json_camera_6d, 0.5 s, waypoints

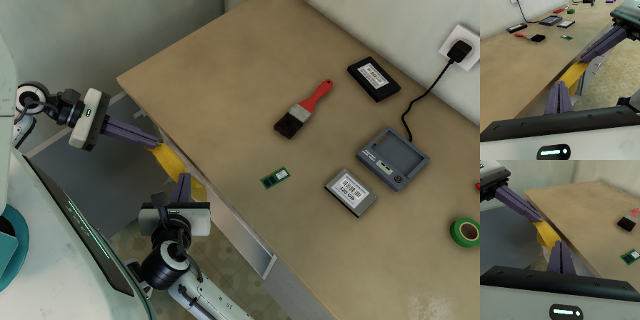R -125 45 782, -2 -48 88, 100 0 3, 2. L -212 -43 825, 82 33 47, -9 89 -45, 2. Camera 1640, 2 -46 -89
{"right": {"position": [-0.125, 0.045, 0.782], "rotation": [0.012, -0.880, -0.476, 1.000, 0.000, 0.025], "gripper": 0.002}, "left": {"position": [-0.212, -0.043, 0.825], "rotation": [0.566, -0.330, -0.756, -0.090, 0.886, -0.454], "gripper": 0.002}}

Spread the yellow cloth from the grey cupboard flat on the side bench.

{"right": {"position": [-0.106, -0.046, 0.696], "rotation": [0.007, -0.868, -0.496, 1.000, -0.006, 0.026], "gripper": 0.000}, "left": {"position": [-0.193, -0.135, 0.740], "rotation": [0.558, -0.321, -0.765, -0.108, 0.886, -0.451], "gripper": 0.002}}
